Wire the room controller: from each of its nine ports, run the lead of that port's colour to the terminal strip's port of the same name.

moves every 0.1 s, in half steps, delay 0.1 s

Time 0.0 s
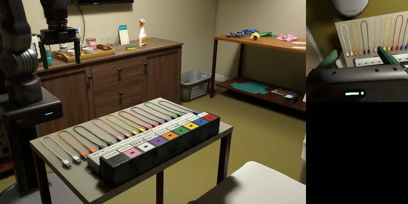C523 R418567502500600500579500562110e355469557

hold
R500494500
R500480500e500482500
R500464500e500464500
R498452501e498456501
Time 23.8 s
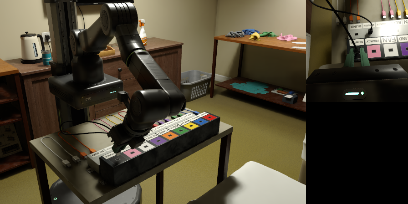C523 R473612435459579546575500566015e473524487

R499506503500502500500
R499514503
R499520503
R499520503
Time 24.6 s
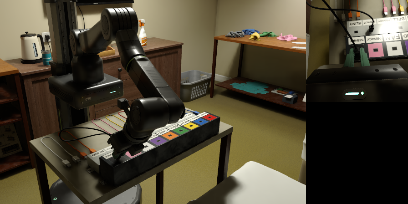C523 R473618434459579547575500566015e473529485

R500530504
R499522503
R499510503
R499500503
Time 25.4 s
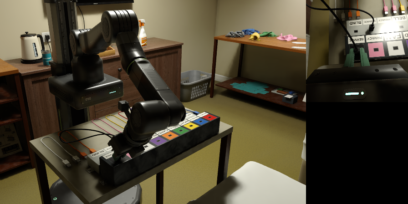C523 R473619435459579547575500566015e473529485

hold
hold
R499496503500500500513
hold
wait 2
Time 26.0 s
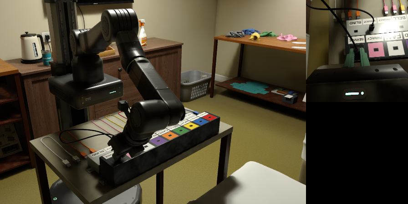C523 R473619435460579547575500566015e473528485

hold
hold
R504492498497500499500
R511476491495498498500
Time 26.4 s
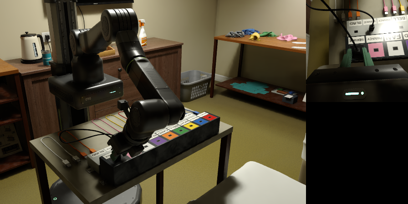C523 R473619434460579547575500566028e473528485

R515454485488500492500
R517434484484502487500
R511430491476510478500
R509444501468520464500
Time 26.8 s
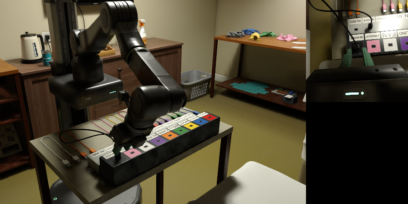C523 R476608431466586539576501565028e470515489

R509462522464528456500
R515482552467530457500
R525496581471532462500
R530498602473532466500
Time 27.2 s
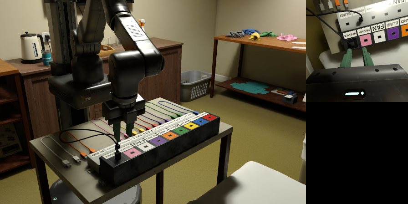C523 R479602438499598520586491549028e460488503

R532498614474532468500
R531498617470532469500
R531500615466530471500
R529500616461526475500
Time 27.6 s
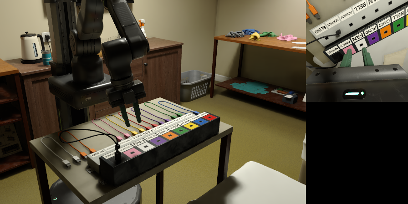C523 R486602461525597495592478531028e456470523

R528500614459514480500
R528498614456500488500
R528498614453488491500
R531498617452478490500
